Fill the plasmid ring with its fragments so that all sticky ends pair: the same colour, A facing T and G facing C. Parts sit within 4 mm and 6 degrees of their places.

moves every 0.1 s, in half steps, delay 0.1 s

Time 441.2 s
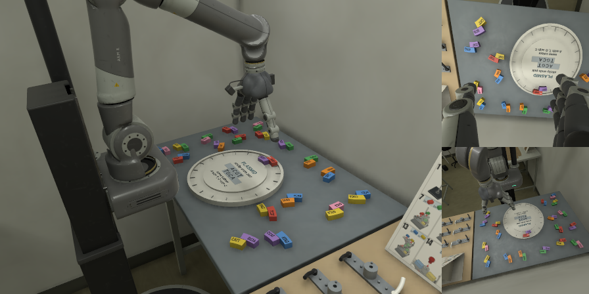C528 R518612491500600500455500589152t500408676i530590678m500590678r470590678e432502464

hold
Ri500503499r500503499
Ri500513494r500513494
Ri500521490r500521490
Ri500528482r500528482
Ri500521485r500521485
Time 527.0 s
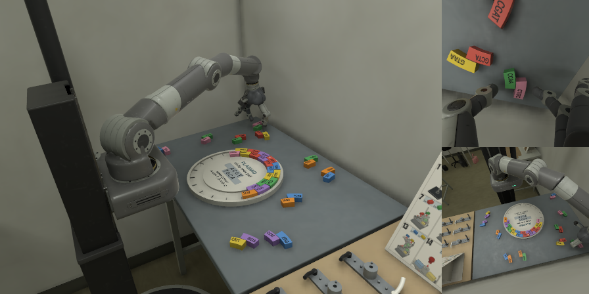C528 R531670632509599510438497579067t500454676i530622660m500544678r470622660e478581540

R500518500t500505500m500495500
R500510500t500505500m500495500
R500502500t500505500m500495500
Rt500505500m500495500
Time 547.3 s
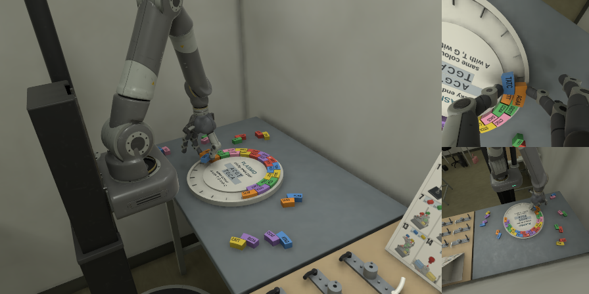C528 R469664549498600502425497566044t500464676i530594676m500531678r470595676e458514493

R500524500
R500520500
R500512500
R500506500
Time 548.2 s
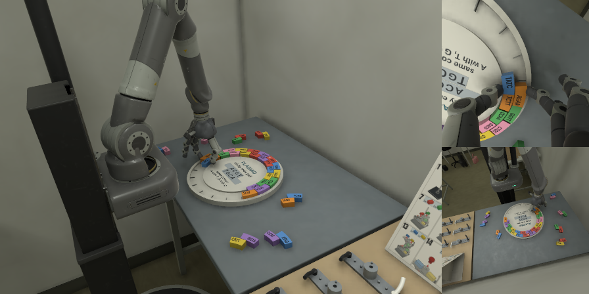C528 R469669550498600502425497566044t500464676i530594676m500531678r470595676e460516498

Rt500498500m500501500
Rt500497500m500502499
R501502498t500496500m500503499
R501500498t500490501i500509496m500509500r500509496
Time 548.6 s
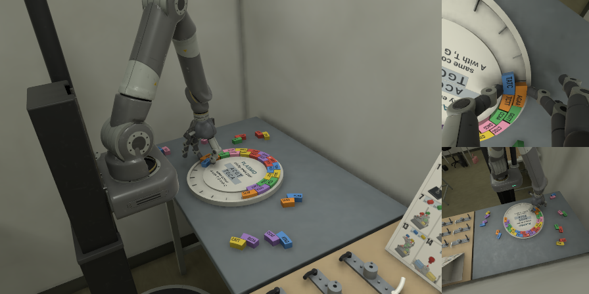C528 R469670550498600502425498566047t500463675i530594676m500534678r470595676e460516498

R500494500t500484500i500519490m500514500r500519490
R501486498t500483500i500520489m500511500r500520489
R503476495500502500500t500493500i500518488m500506500r500518488
R508468486500508500500t500499500i500513490r500513490
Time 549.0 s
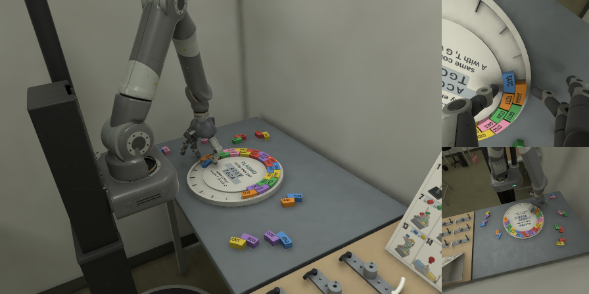C528 R469668550498600502424497565071t500451676i530610669m500545678r470610668e459515496

R517468466500516500500t500503500i500510492r500509492
R530472443500526500500r500506495
R546482420499540502500i500503497
R557492401499550502500
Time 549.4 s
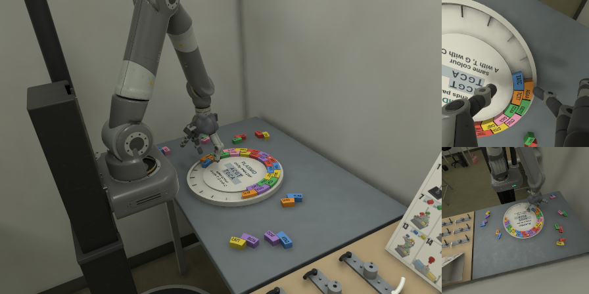C528 R473662542499600503433497574073t500450676i530624658m500546678r470623659e455511488

R560498391500552500500
R559500389498552499500i500504496
R557500388497554501500i500505496
R557500388498554499500
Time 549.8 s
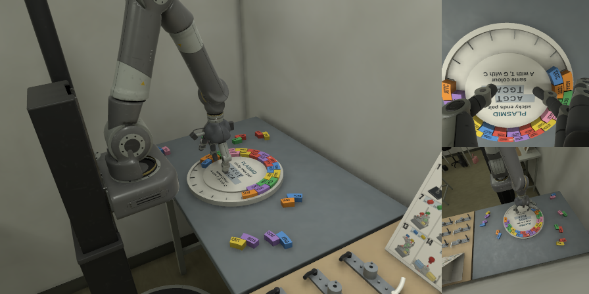C528 R485660519499600503466497594073t500450676i530620661m500546678r470624657e453508477

R558500386498554499500i500504496
R557500385498554499500i500501499
R556500387498552499500
R554500386498552499500
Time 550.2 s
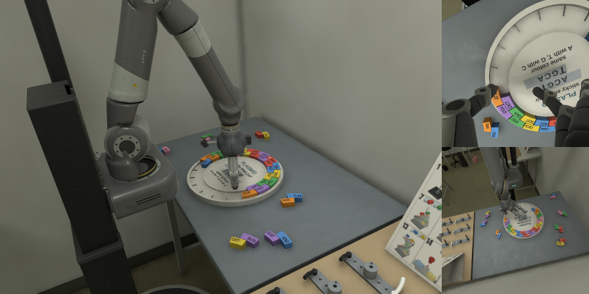C528 R498661494500600504508496600073t500450676i530625657m500546678r470624657e453507469

R552500385497554501500
R551500386497554501500
R552500385498554499500
R549502385498552499500
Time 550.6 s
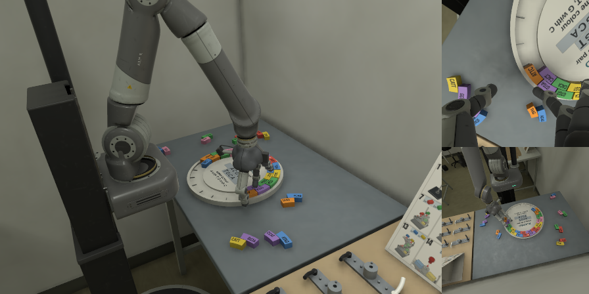C528 R510661469501600503547497588073t500450676i530625657m500546678r470624657e457508462

R546506388497550501500
R543514396497548501500e543520481
R537522415498540499500e545522482
R529526434498530499500
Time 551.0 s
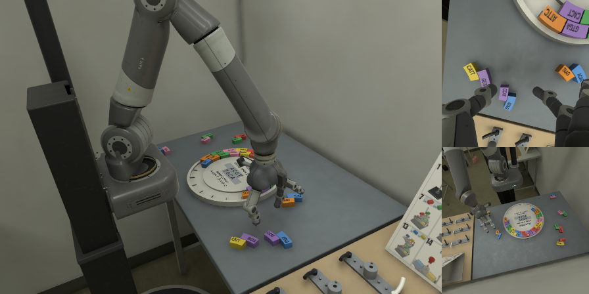C528 R520662445501600503577497563073t500451676i530625657m500546678r470624657e465511456

R519524455498520499500
R509518475498512499500
R504510489
R502504497498502499500
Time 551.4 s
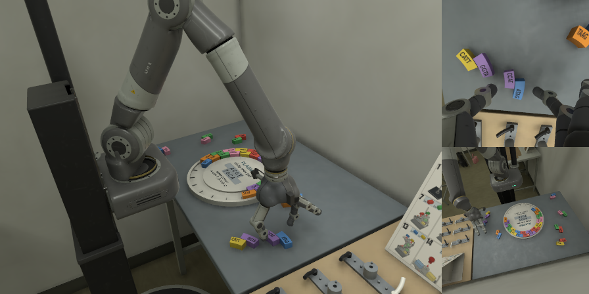C528 R524667434502600502587498549073t500451676i530625657m500546678r470624657e473515452

R502502501
hold
hold
hold
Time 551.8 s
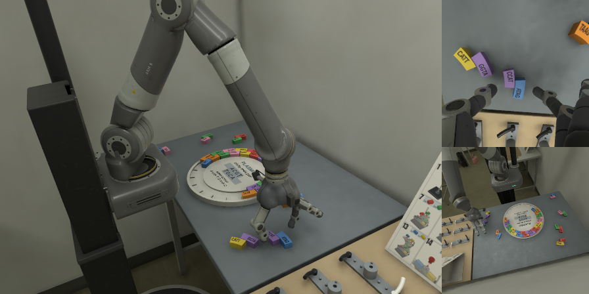C528 R525668433502600501588498548073t500451676i530625657m500546678r470624657e473516452

R499508502t500504500m500496500
R498520503500498500500t500505500m500495500
R497526505
R496524502t500505500m500495500
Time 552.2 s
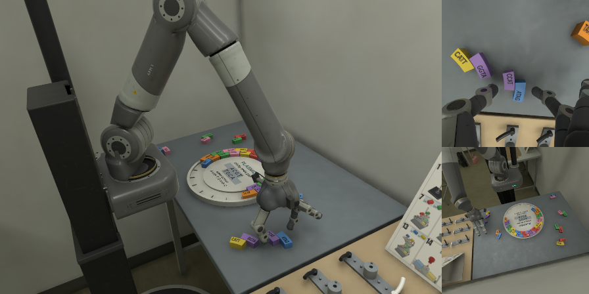C528 R525671434502600501587498549067t500453676i530625657m500543678r470624657e475517452

R497516501t500505500m500495500
R500508500t500505500
Rt500505500m500495500
Rt500505500m500495500
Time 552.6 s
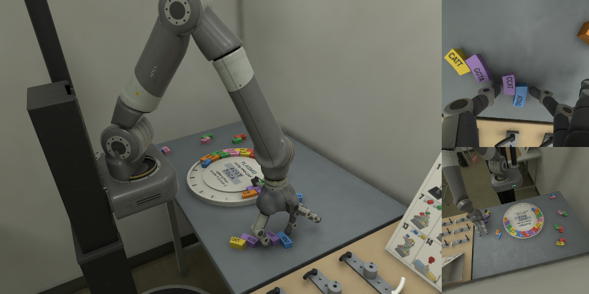C528 R524674434502600501587498549057t500458676i530625657m500538678r470624657e477518451

R500500500t500505500
Rt500505500m500495500
R500490500t500505500m500495500
R499480502t500505500
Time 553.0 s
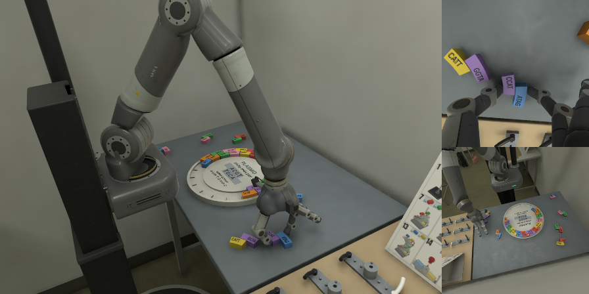C528 R524674434502600501587498549047t500463676i530625657m500534678r470624657e478519451

R497466505500498500500t500502499
R497454514500492500500t500505499i500496503m500491498r500497502
R490452533500480500500t500508498i500493506m500485496r500493506
R482460556500468500500t500509498i500493506r500493506
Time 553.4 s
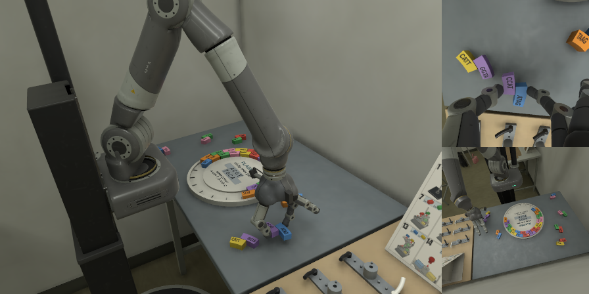C528 R524665436502600501585497553045t500464676i530623659m500533678r470622659e472515453

R473476584500454500500t500511498i500492506m500485496r500492506
R467488601500442500500i500492506r500492506
R461496609501438503500i500492506r500492506
R458498610502436501500i500492505m500485496r500492505
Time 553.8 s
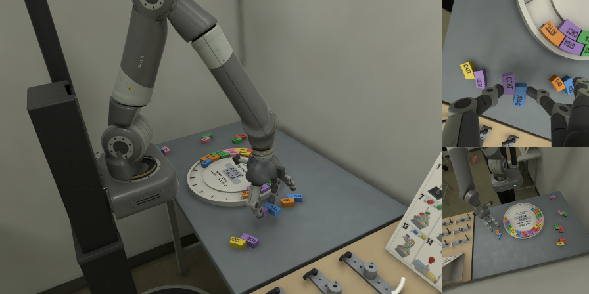C528 R517661455502600502559497580044t500465676i530613666m500532678r470613666e462510458

R455500610502436501500i500492505r500492505
R452500608500436500500i500492505r500493504
R447500608500436500500i500492505r500493504
R444500606502436501500
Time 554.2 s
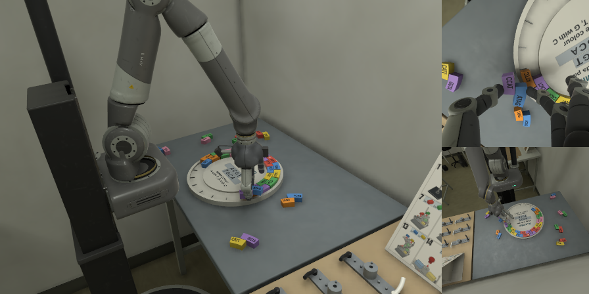C528 R507661480501600502514498599044t500465676i530604672m500532678r470605672e457508464

R439500603502436501500i500496502r500495503
R435500601502436501500
R430500603502436501500
R426500601502438501500i500498500
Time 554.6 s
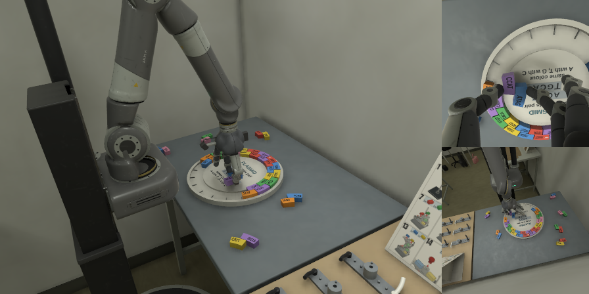C528 R493661502500600502465498594044t500465676i530599675m500532678r470599675e453507470

R423500599502438501500
R421500598502436501500i500497501
R422502592503440502500i500497501
R427504583502446504500
